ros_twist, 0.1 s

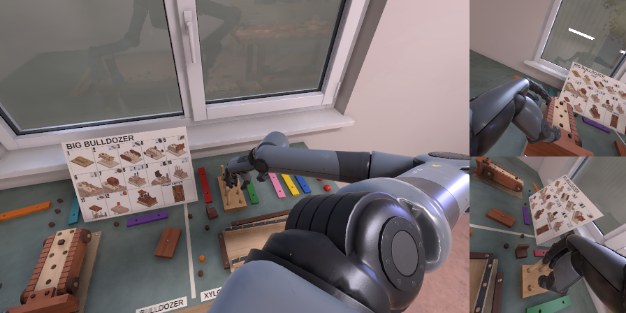R 353 -499 143, 0 0 -100, 99 16 0, 24, tips 17 26 123, 25 67 125, 6 67 124, -13 40 67. L 642 97 135, -12 -88 -46, -97 21 -15, 35, tips 17 -11 123, 27 -81 125, 6 -44 75, -13 -41 67. Base. Head -58 42. Camera 95 -71 727, 39 -63 -67, -85 -53 0

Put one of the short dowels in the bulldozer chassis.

right_twist: {linear: {x: -0.003, y: -0.052, z: -0.099}, angular: {x: -0.02, y: 0.00, z: -0.39}}
right_gripper: {position: 0.024}
right_thumb: {thumb_x: 0.000, thumb_y: 0.000, thumb_z: 0.000}
right_index: {index_x: 0.000, index_y: 0.000, index_z: 0.000}
right_middle: {middle_x: 0.000, middle_y: 0.000, middle_z: 0.000}
right_ring: {ring_x: 0.000, ring_y: 0.000, ring_z: 0.000}
left_twist: {linear: {x: 0.000, y: 0.000, z: 0.000}, angular: {x: 0.00, y: 0.00, z: 0.00}}
left_gripper: {position: 0.035}
left_thumb: {thumb_x: 0.000, thumb_y: 0.000, thumb_z: 0.000}
left_index: {index_x: 0.000, index_y: 0.000, index_z: 0.000}
left_middle: {middle_x: 0.000, middle_y: 0.000, middle_z: 0.000}
left_ring: {ring_x: 0.000, ring_y: 0.000, ring_z: 0.000}
cmd_vel: {linear: {x: 0.000, y: 0.000}, angular: {z: 0.00}}
head: {pan: 0.00, tilt: 0.00}
